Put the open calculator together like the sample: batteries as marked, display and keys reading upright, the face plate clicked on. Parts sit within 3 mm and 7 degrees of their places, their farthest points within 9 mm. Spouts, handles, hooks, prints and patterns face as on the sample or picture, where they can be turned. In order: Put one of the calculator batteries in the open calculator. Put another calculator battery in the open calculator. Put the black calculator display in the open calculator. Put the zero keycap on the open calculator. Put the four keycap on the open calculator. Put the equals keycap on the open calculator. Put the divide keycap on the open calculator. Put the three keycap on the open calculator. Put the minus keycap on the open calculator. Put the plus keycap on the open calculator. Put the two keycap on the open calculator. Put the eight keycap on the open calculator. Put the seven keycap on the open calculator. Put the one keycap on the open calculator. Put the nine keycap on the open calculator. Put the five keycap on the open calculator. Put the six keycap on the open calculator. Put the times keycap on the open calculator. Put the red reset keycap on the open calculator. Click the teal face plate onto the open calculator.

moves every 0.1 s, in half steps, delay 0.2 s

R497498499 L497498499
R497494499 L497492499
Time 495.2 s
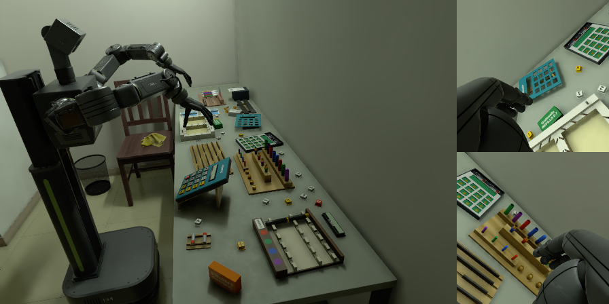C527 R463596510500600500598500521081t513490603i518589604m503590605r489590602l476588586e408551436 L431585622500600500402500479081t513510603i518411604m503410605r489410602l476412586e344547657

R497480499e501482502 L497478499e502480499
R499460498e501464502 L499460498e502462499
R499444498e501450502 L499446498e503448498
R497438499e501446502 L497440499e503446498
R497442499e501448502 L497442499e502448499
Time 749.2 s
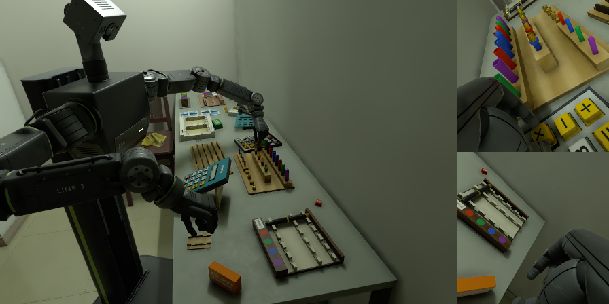C527 R480602366500600500598500518014t513521605i513558606m506536562r492533555l482533550e385556340 L525647567489599496466500594008t512475604i513446605m506463556r492465550l482465545e461570580

Lt500502500i500498500
hold
hold
hold
L497488499
L497476502501500497500
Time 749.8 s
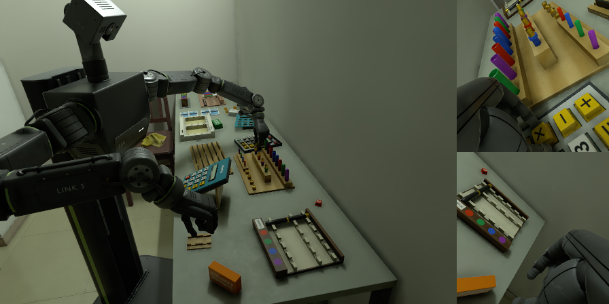C527 R480602366500600500598500518014t513521605i513558606m506536562r492533555l482533550e385556340 L525648567489599496467500594011t513477604i513444605m506463556r492465550l482465545e461571579

L490464506505500488500t500501500m500500502r500500501l500500501
L483462510508502479500t500502500m500499503r500501503
L483472510507502480500i500499500r500501504l500500502
Lm500499503r500501504
hold
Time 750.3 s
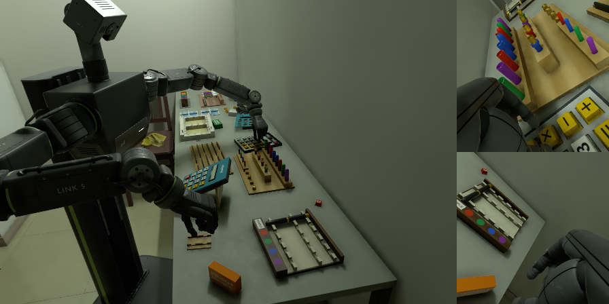C527 R479602366500600500598500518014t513521605i513558606m506536562r492533555l482533550e385556340 L524642568499600500467500594013t512478604i513443605m506462558r492466553l482466547e454566585

L500498500l500500501
Lm500500501r500500501l500502502
hold
Ll500501502
Lm500501501
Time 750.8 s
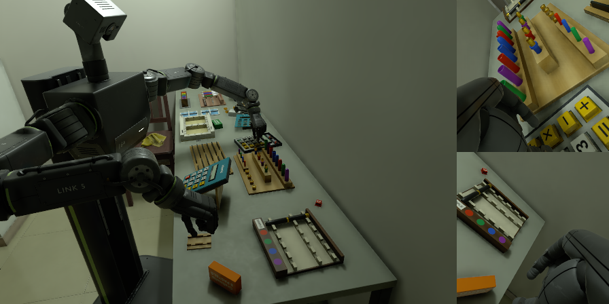C527 R480602366500600500598500518014t513521605i513558606m506536562r492533555l482533550e385556340 L524642569500600500467500595014t512479604i513442605m506462560r492466555l482467549e453566585

L497498499
hold
Lm500501501
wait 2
L505488497502484499500t500503500i500498500
L515478491502468499500
L526464485499456498500t500502500i500498500
L532458479499454498500
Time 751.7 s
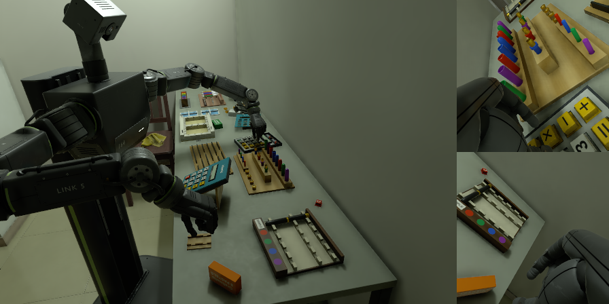C527 R480602366500600500598500518014t513521605i513558606m506536562r492533555l482533550e385556340 L524641568500600500463499593015t512480604i513442605m506464562r492466555l482467550e451565586

L537450476499454498500
L538448470500454500500
L537448460500454500500
L530452449500452500500
L520460439500452500500
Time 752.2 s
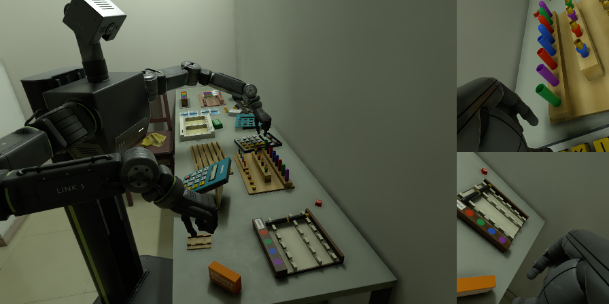C527 R480602366500600500598500518014t513521605i513558606m506536562r492533555l482533550e385556340 L532632564500600500435500576017t512481604i513440605m506464562r492466555l482467550e449563588

L511466433500452500500
L507472429499452498500
L503476426499452498500
Re503500501 L499480424499452498500e518490492
L497482425499452498500e528490488
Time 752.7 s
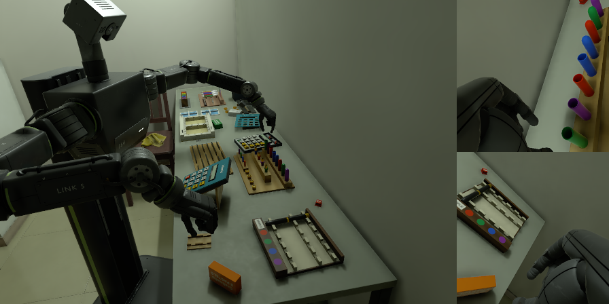C527 R479602366500600500598500518014t513521605i513558606m506536562r492533555l482533550e385556340 L536625550499600501413499549017t512481604i513440605m506464562r492466555l482467550e449561588

L497482428499452498500
L497482432500452500500
L500482437500452500500
L502484448499456498500
L500490465499468498500
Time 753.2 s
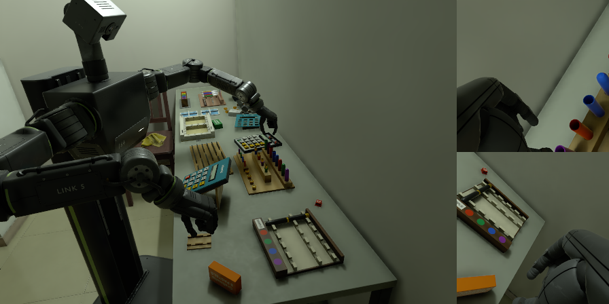C527 R479602366500600500598500518014t513521605i513558606m506536562r492533555l482533550e385556340 L535621535499600501401499516017t512481604i513440605m506464562r492466555l482467550e456560584

L499494482
hold
hold
hold
hold
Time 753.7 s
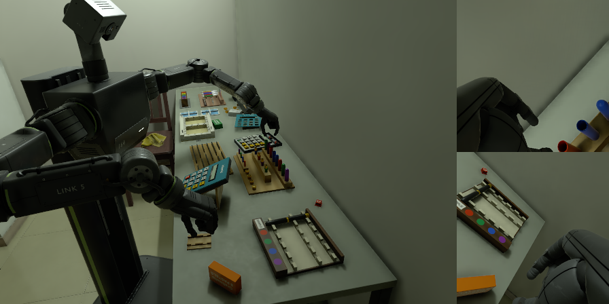C527 R479602366500600500598500518014t513521605i513558606m506536562r492533555l482533550e385556340 L535619529500600500400500498017t512481604i513440605m506464562r492466555l482467550e460560582

B501498495
B503494481
B507489463
B509485449
B510483444
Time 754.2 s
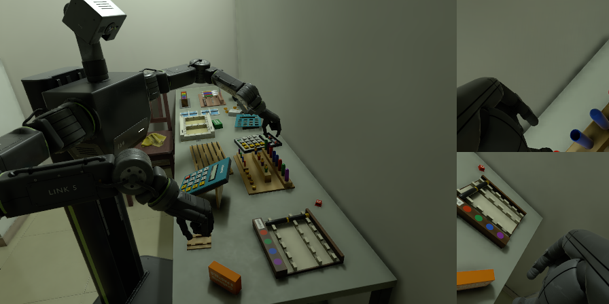C527 R473601357500600500599500511014t513521605i513558606m506536562r492533555l482533550e379556338 L540619515500600500400500506017t512481604i513440605m506464562r492466555l482467550e466560575

B509484447
B507488459
B504494478
hold
hold
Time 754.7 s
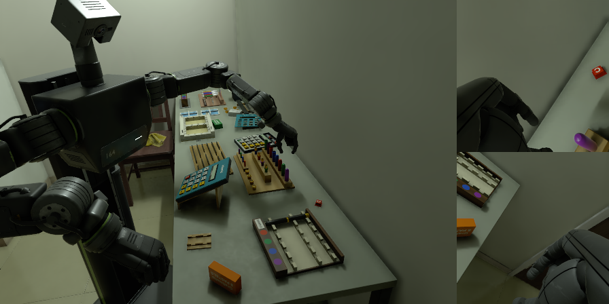C527 R457602337500600500600500497014t513521605i513558606m506536562r492533555l482533550e359556333 L546619484500600501402500520017t512481604i513440605m506464562r492466555l482467550e483560553

hold
hold
hold
hold
hold
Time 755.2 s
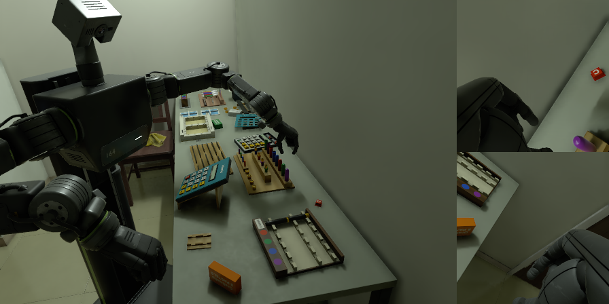C527 R457602338500600500600500497014t513521605i513558606m506536562r492533555l482533550e359556333 L546619486500600500402500520017t512481604i513440605m506464562r492466555l482467550e483560553

hold
L504506491496484500500
L511514479494468501500
L517522466491456501500
L522526459491452501500
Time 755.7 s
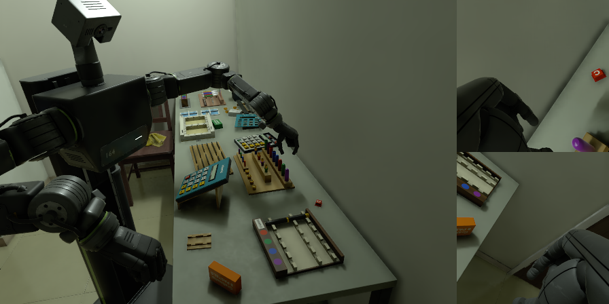C527 R457602338500600500600500497014t513521605i513558606m506536562r492533555l482533550e359556333 L547620484500600498401500512017t512481604i513440605m506464562r492466555l482467550e485560551

L524532451490452499500
L527534447492452498500
L527536444491452496500
L527536444491452496500
L526536443491452496500e539520409
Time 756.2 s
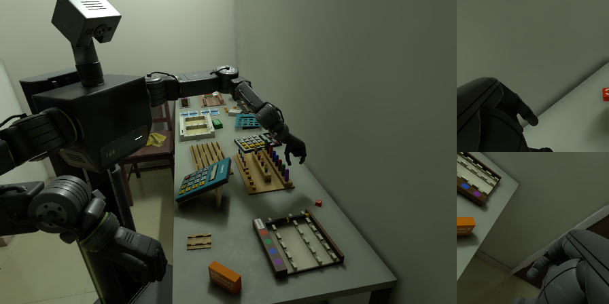C527 R457602338500600500600500497014t513521605i513558606m506536562r492533555l482533550e359556333 L553627474501600492403500477017t512481604i513440605m506464562r492466555l482467550e494563537

L526536443491452496500e534520408
L526538443491452493500e532512397
L527538444491452493500e528508390
L527534447493452492500e521500390
L524532451493452492500e514500390
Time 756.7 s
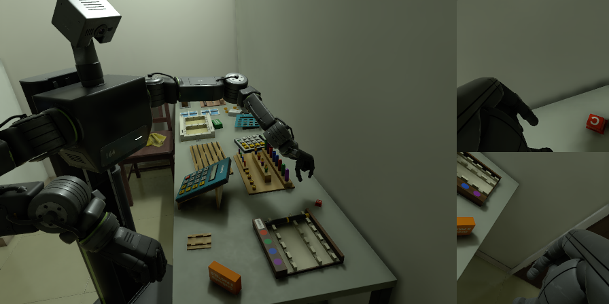C527 R457602338500600500600500497014t513521605i513558606m506536562r492533555l482533550e359556333 L559636461508599487417499444017t512481604i513440605m506464562r492466555l482467550e502567517

L520530456493452492500e508502388
L519528461493452492500e501512392
L513528471495452491500e492512405
L506528483495454491500e490520420
L500520493496468493500
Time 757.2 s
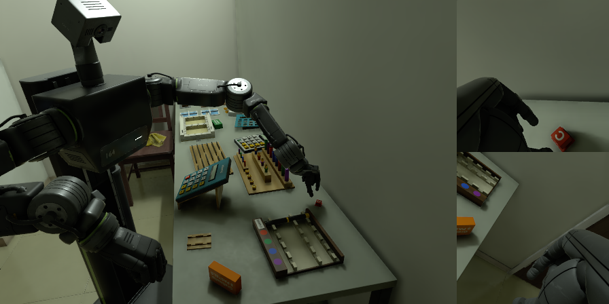C527 R457602338500600500600500497014t513521605i513558606m506536562r492533555l482533550e359556333 L564643452518597486442499419017t512481604i513440605m506464562r492466555l482467550e503568495

hold
hold
hold
hold
hold
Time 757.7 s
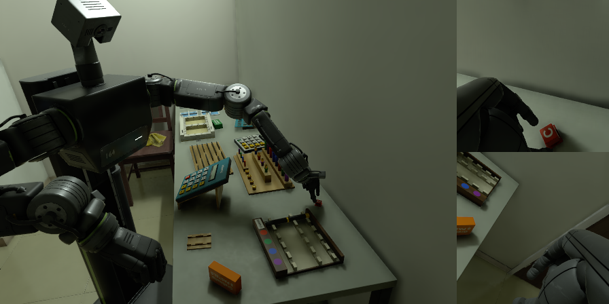C527 R457602338500600500600500497014t513521605i513558606m506536562r492533555l482533550e359556333 L565645450523597488454500411017t512481604i513440605m506464562r492466555l482467550e502570489

L499500503
L500500504
hold
hold
L499498503
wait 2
L509510507
L515524510
L515530510500498500500
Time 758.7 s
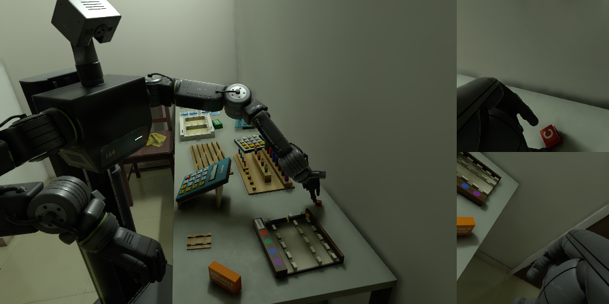C527 R457602338500600500600500497014t513521605i513558606m506536562r492533555l482533550e359556333 L565646451523597488453500412017t512481604i513440605m506464562r492466555l482467550e502570489

L508528505t500497500i500503500
L502518503t500494500i500506500
L499512503
Lt500495500i500506500
Lt500496500i500506500
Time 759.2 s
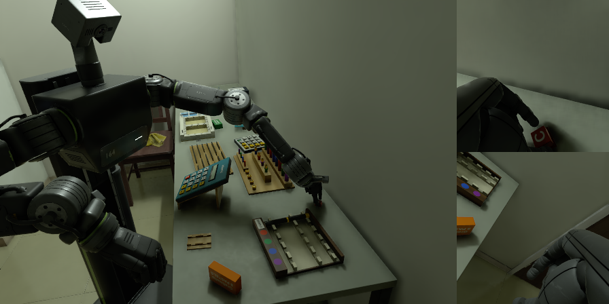C527 R457602338500600500600500497014t513521605i513558606m506536562r492533555l482533550e359556333 L568651452522597488454500411011t512478604i513444606m506464562r492466555l482467550e501575486

Lt500499499i500503499
Lt501494498i501507498m500500499r500500499l500500499
Li501506498m500500497r500500497l501500498
Lt501492498
L497488502500504500500m500500497l501500498
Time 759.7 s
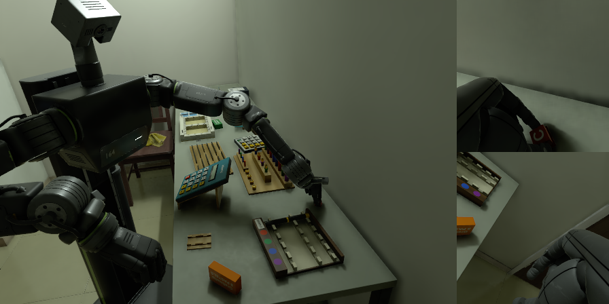C527 R457602338500600500600500497014t513521605i513558606m506536562r492533555l482533550e359556333 L568651452523597488454500411008t513476604i513447605m506464561r492466554l482467549e501575486

L494472506501512502500t500493499i501506498m500500497r499500498l500500498
L489458509501524502500t500494499l500500498
L481458516502536503500
L475460520503544505500m500499498r500499498l500499499e513448569
L469466523504546507500
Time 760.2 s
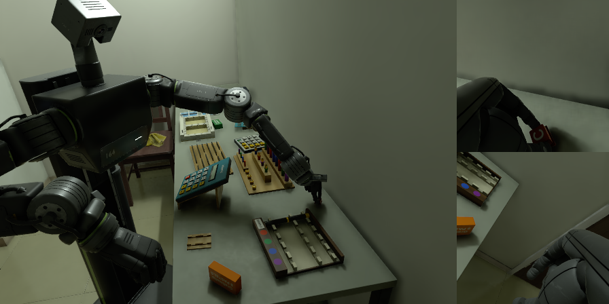C527 R457602338500600500600500497014t513521605i513558606m506536562r492533555l482533550e359556333 L567647452521597487447500415007t512476604i513447605m506464557r491466551l482467546e503570493

L465468523506548506500
L463468524506548506500
L463468524506548506500
L463468524506548506500
L462470522506548506500
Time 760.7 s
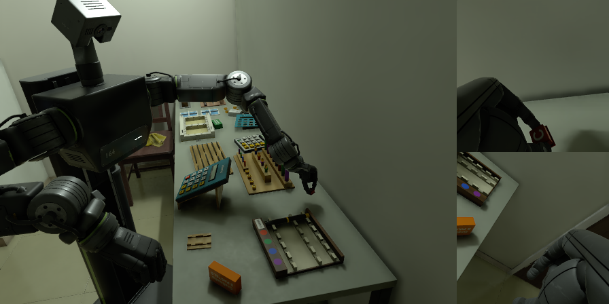C527 R457602338500600500600500497014t513521605i513558606m506536562r492533555l482533550e359556333 L560640456512598485421500439008t512476604i513447605m506463556r492466550l482466546e503560509

L462470522507550503500e485484569
L462470522507550503500e483488569
L463468524507548503500
L465466523507548503500
L462470522508548502500e475494564
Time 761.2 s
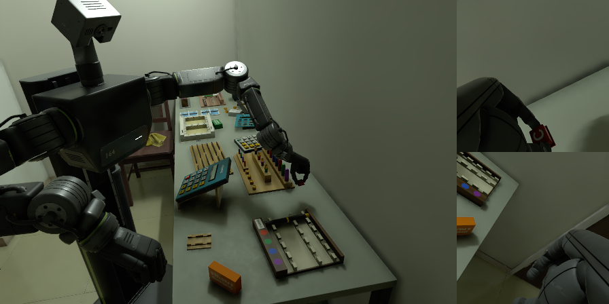C527 R457602338500600500600500497014t513521605i513558606m506536562r492533555l482533550e359556333 L552634461504599487404500471008t512476604i513447605m506463556r492466550l482466546e500556524

L462470522507548500500e472500563
L462470522507548500500
L462468522507548500500
L464470521507550500500
L464472521506548499500
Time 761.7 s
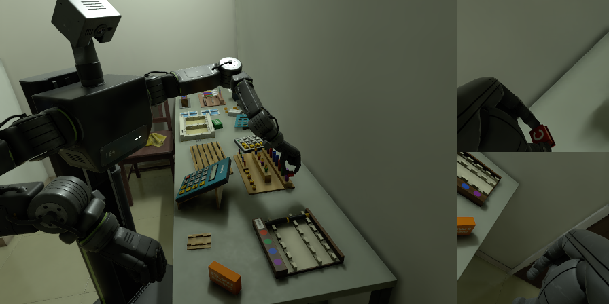C527 R457602338500600500600500497014t513521605i513558606m506536562r492533555l482533550e359556333 L544627466500600492400500506008t512476604i513447605m506463556r492466550l482466546e494554538

L467474519506548499500
L468474517506548499500
L470476516508550498500
L478482513505540497500
L486490508503524498500
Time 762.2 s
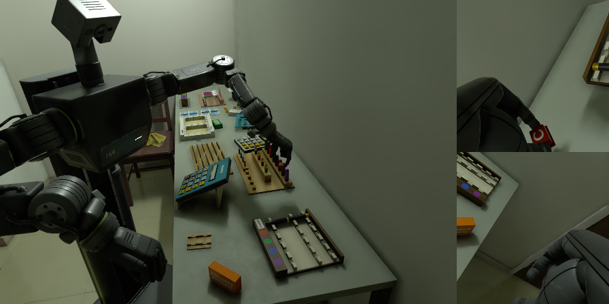C527 R457602338500600500600500497014t513521605i513558606m506536562r492533555l482533550e359556333 L537621470499600498409500541008t512476604i513447605m506463556r492466550l482466546e487553548

L493496504
hold
hold
hold
B497505502
